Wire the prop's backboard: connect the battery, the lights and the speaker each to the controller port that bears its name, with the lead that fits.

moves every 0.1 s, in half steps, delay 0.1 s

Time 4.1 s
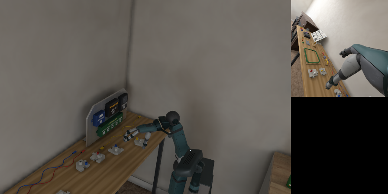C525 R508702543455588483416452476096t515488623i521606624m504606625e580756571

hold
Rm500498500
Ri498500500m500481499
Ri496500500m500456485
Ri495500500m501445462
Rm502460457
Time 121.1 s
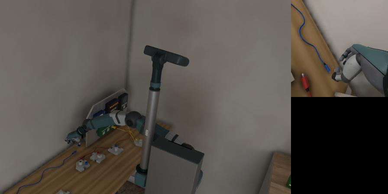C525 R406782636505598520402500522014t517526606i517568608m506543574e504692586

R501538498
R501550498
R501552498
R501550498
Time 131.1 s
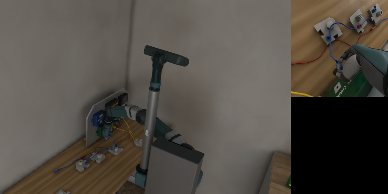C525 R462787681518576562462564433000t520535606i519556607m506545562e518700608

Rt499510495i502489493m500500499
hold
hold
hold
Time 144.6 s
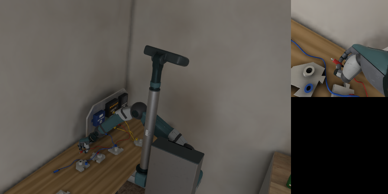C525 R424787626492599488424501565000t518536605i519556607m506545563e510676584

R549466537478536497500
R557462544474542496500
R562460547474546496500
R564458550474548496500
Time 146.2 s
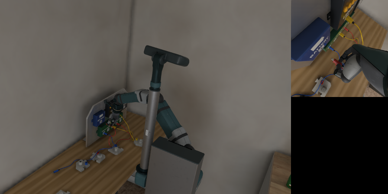C525 R461756665457581461537556574000t518536605i519556607m506545563e531666599

R470508514500500500500
R480504508
hold
R500500500
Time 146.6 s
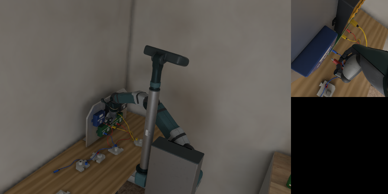C525 R455757668456581461539556573000t518536605i519556607m506545563e527673602

hold
hold
R492500506
R486502510502498501500
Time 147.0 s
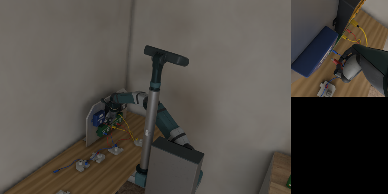C525 R455757668456581461539556573000t518536605i519556607m506545563e527673602

R484504510
R487502506
R492498504
R495498503
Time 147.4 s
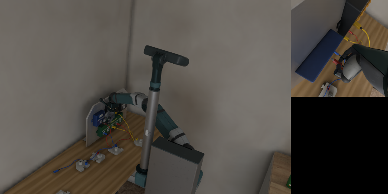C525 R452757670456581461538556574000t518536605i519556607m506545563e525677604

R497498501
R497496501
R497498501
R497502501
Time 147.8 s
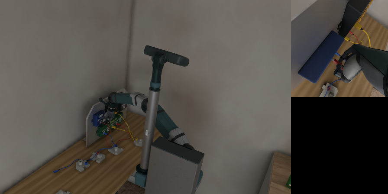C525 R452757671456581461538556574000t517536605i519556607m506545563e525678604

hold
R497504501
R497500501
R496498501
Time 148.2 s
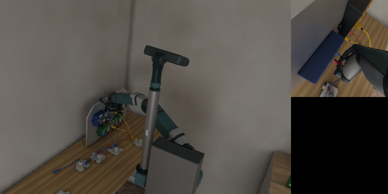C525 R452758671456581461538556574000t517536605i519556608m506545563e525678604

R496496501
R495496503
hold
hold
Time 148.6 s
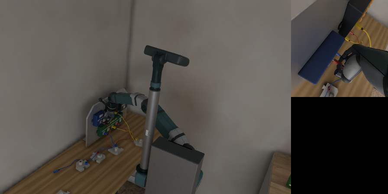C525 R452758671456581461538556573000t516536605i519556608m506545563e524679604

Rt505522487i505477481
hold
hold
R492494504500500500500
R489490507500502500500
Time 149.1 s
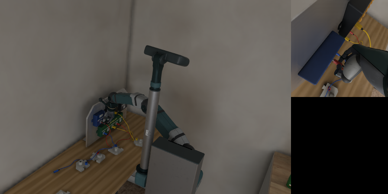C525 R452757671456581461538556573000t516536605i519556608m506545563e524679604

R487490508498504499500
R483492507
R480494508500502500500t506522484i505477482
R481496507
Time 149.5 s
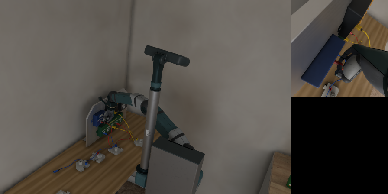C525 R451756672456581461541557571000t515537605i519556608m506545563e524681605

R481496507500500500500
R479496508
hold
hold
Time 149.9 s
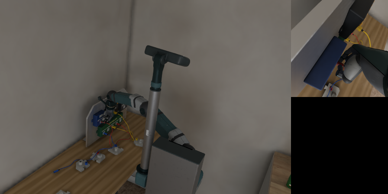C525 R450756673456581461542557570000t512537605i519556608m506545563e523685606

hold
hold
R494498498502496501500
R507500492504496501500
R517502487504496501500
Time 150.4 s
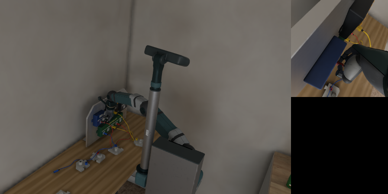C525 R450756672456581461541557571000t513537605i519556608m506545563e523683606

R524502483502494501500
R531502481502496501500
R530502486502496501500
R519502493
